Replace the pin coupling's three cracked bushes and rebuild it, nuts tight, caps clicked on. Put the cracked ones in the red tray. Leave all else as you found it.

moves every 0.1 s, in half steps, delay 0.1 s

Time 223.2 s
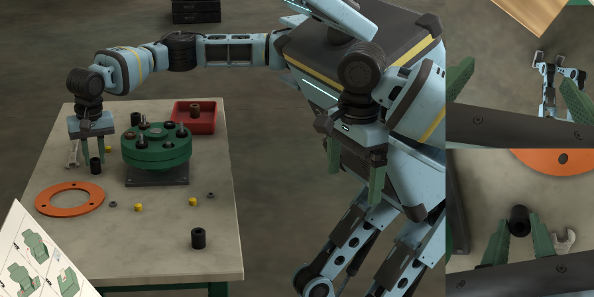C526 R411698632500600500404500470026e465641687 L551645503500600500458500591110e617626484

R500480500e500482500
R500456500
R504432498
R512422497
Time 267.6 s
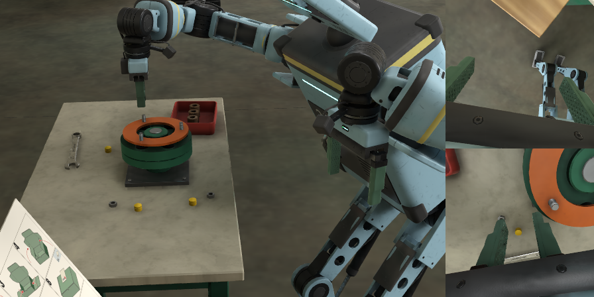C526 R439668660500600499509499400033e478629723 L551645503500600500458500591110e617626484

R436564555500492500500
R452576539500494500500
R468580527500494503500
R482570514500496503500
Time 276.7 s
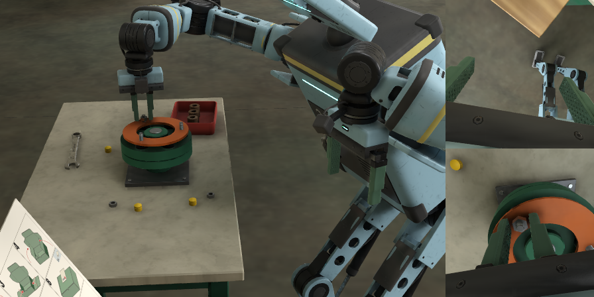C526 R443674646500600500599500517025e475624716 L551645503500600500458500591110e617626484

R501500498500492500500
R501500498500454500500
R500500500500414500500
R500500500500396500500e500504503
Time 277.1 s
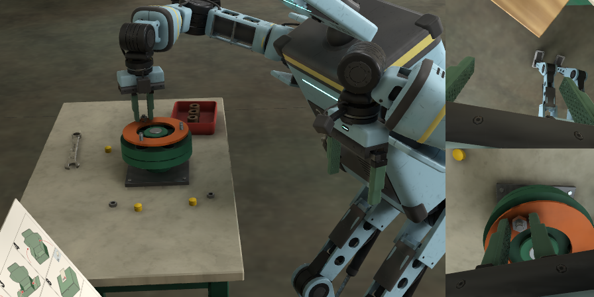C526 R443674646500600500592500539025e475624716 L551645503500600500458500591110e617626484

R500500500500392500500
R500498500500390500500
R500500500500390500500e500500500
R500500500500392500500
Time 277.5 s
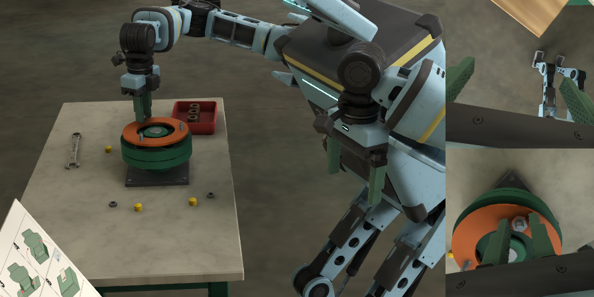C526 R443674646500600500536500593025e475626716 L551645503500600500458500591110e617626484

R500500500501392498500
R500500500501392498500
R500500500500392500500e500500500
R500500500500392500500
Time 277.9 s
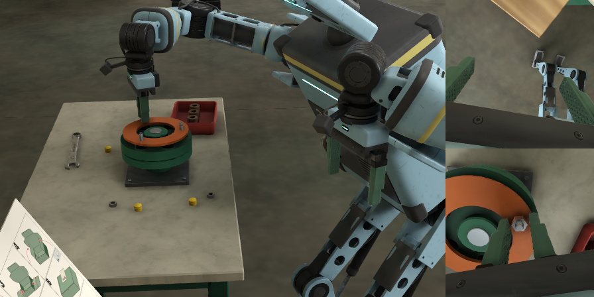C526 R443674646500600500458500591025e475627716 L551645503500600500458500591110e617626484

R500500500500392500500
R500502500501392498500
R500500500500390500500e500502500
R500500500500390500500
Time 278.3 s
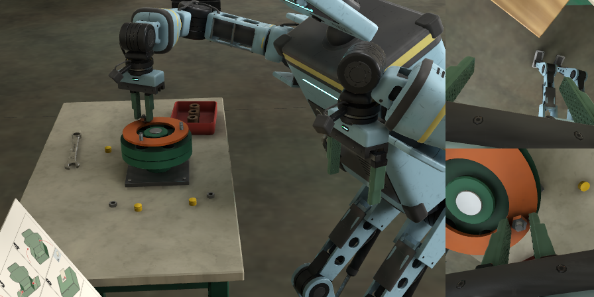C526 R443674646500600500405500533025e474628716 L551645503500600500458500591110e617626484

R500498500500392500500
R500500500501392498500
R500500500500392500500e500502500
R500500500500390500500
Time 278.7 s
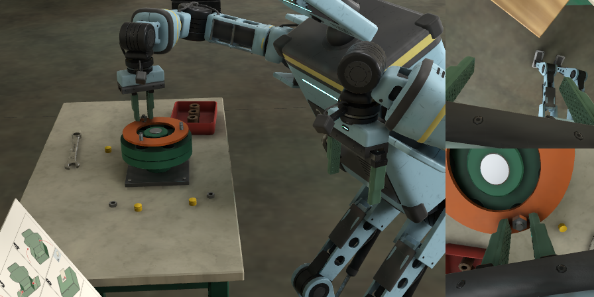C526 R443674646500600500411500454025e474629716 L551645503500600500458500591110e617626484

R500498500500392500500
R500500500500392500500e500502500
R500500500500390500500
R500500500500392500500
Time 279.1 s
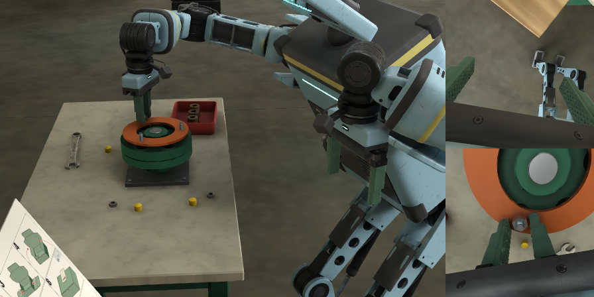C526 R443673646500600500471500404025e474630716 L551645503500600500458500591110e617626484

R500502500500392500500e500504497
R500500500500392500500
R500500500500400500500
R500500500501436498500
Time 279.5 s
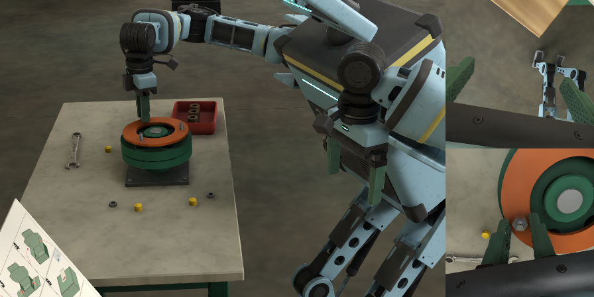C526 R443673646500600499548500413025e474631716 L551645503500600500458500591110e617626484

R500500500500476500500
hold
R500500500500500500500
hold
R500500500500500500483
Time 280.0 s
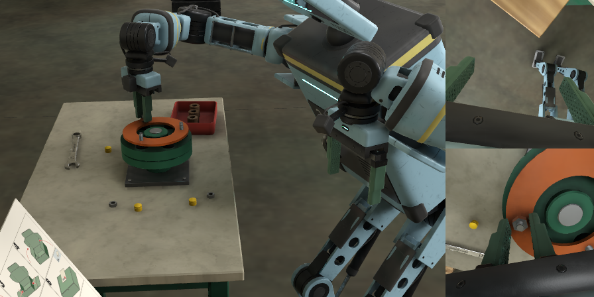C526 R443674646500600500565500424025e474631715 L551645503500600500458500591110e617626484

hold
hold
hold
R500500500500508500500e500494503
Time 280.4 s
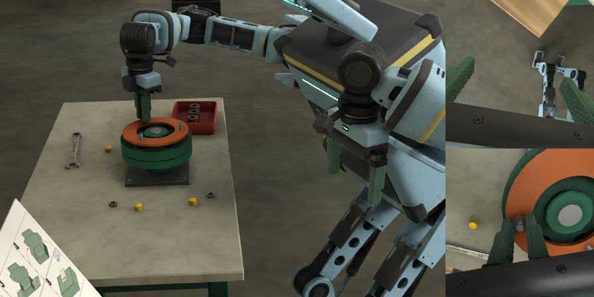C526 R443674646500600500565500424016e474631715 L551645503500600500458500591110e617626484

R500500500500548500500e500492500
R500500500500588500500
R500500500500608500500e502494501 Le500502500
R500500500500612500500
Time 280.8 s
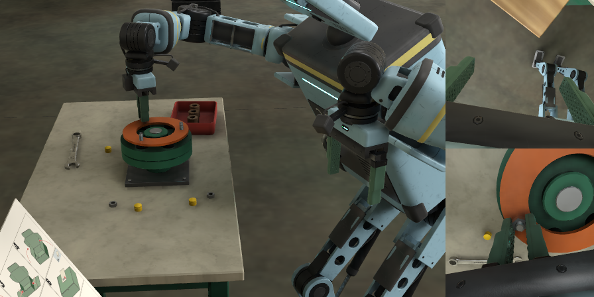C526 R443674646500600500526500404016e474631716 L551645503500600500458500591110e617626484

R500500500500614500500
R500500500500614500500e502496501
R499500502500614500500
R499500502502612501500
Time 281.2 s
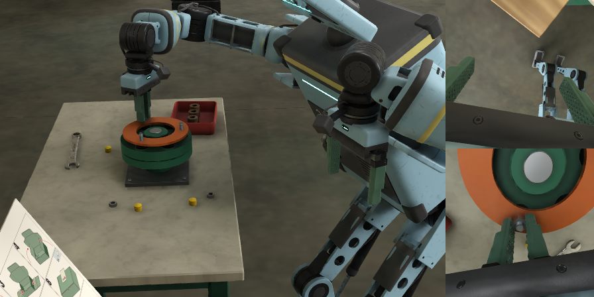C526 R443674646500600499446500416016e474630716 L551645503500600500458500591110e617626484

R499500502502612501500e502494501
R500500500500614500500
R500500500500614500500e501490498
R499500502502612501500
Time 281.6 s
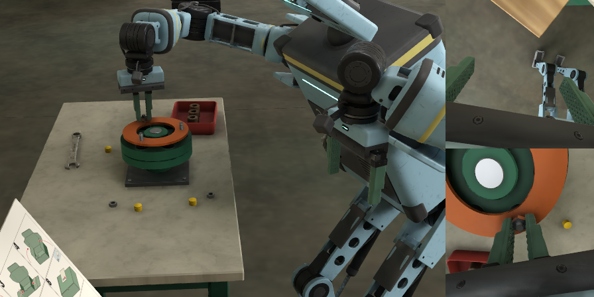C526 R443674646500600499401500485016e474629716 L551645503500600500458500591110e617626484

R499500502502612501500
R499500502500614500500e502494501
R499500502500614500500
R500500500502614501500
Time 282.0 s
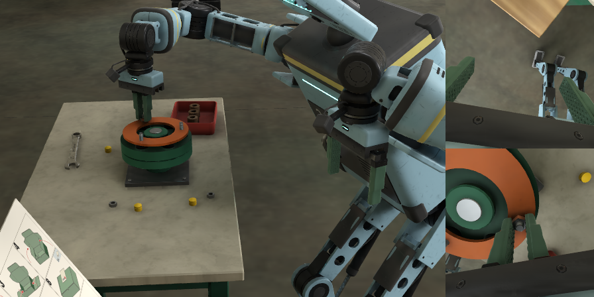C526 R443674646500600499422501563016e474628716 L551645503500600500458500591110e617626484

R500500500502612501500e503490502
R500500500500612500500
R499500502502612501500
R499500502502612501500
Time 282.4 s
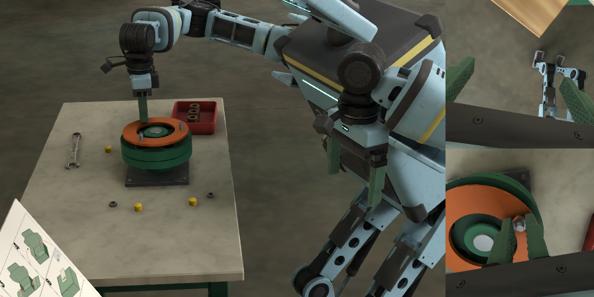C526 R443674646500600500495501600016e475626716 L551645503500600500458500591110e617626484

R500500500500612500500e502494501
R500500500502614501500
R500500500502614501500
R500500500500612500500e503490502
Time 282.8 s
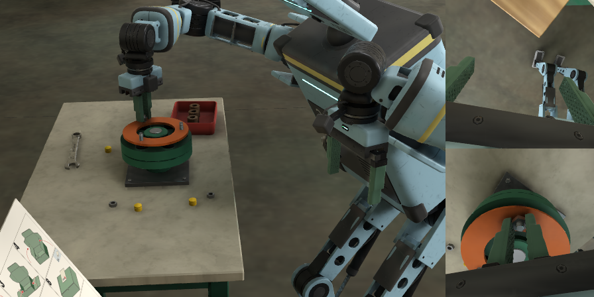C526 R443674646500600500571500571016e475625716 L551645503500600500458500591110e617626484

R500500500500612500500
R500500500502606501500
R499500502502568501500
hold
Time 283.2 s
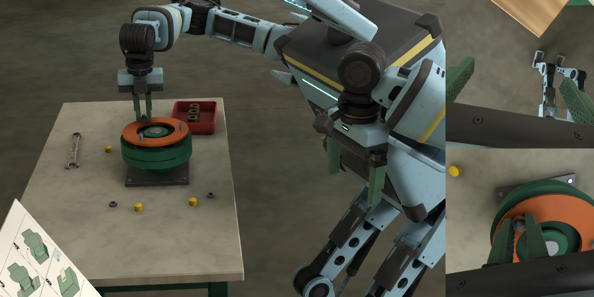C526 R443674646500600500600500501016e475624716 L551645503500600500458500591110e617626484

hold
R500500500500500500500
R500500500500500500510
R500500500500500500509
hold
